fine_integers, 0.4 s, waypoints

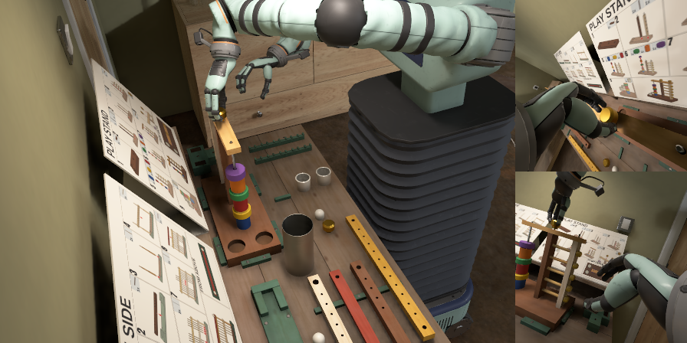R 418 -164 210, 46 54 -71, 86 -8 50, 46, tips 12 10 105, 18 69 105, 4 68 105. L 549 41 307, 0 0 -100, -54 -84 0, 32, tips 13 -17 105, 18 -62 105, 4 -61 105. Base. Camera 691 941 882, -18 -75 -64, -95 30 -9
41809,-16406,21004,-19436,-21129,-11914,4602,1243,985,10457,1785,6852,10520,352,6842,10485,54939,4102,30748,-30126,8821,9,3202,1312,-1684,10456,1784,-6154,10522,372,-6138,10479,0,0,0

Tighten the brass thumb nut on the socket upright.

41825,-16517,20972,-19443,-21137,-11907,4599,1250,929,10458,1760,6805,10522,354,6842,10481,54937,3858,30793,-30108,8837,34,2823,1312,-1984,10456,1784,-5854,10522,372,-5938,10479,13,-7,-2
